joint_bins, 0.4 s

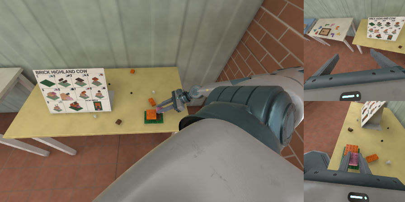R joints -40 69 -5 116 -77 18 -63, 383 -371 84, 51 57 -64, 75 -66 0, 30. L joints 92 82 -45 139 91 -95 -142, 463 397 594, 68 -3 -73, -24 -95 -18, 128. Torso joints 805. Base. Head -43 55. Camera 105 -49 779, 42 -39 -82, -68 -73 0

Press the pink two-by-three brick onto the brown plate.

123 130 125 133 121 120 133 0 128 128 128 128 128 128 128 255 128 128 128 128 128 128
